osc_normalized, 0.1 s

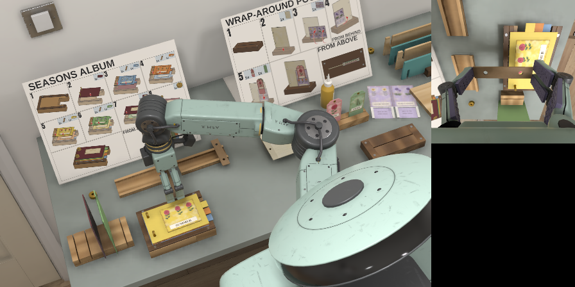R 721 133 115, 0 0 -100, -100 5 0, 100. Base. Camera -224 288 1337, 62 -19 -76, -39 -92 -9

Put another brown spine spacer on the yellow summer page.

[-0.085, 0.108, -0.003, 0.000, 0.000, 0.000, -0.50, 0.000, 0.000, 0.000]
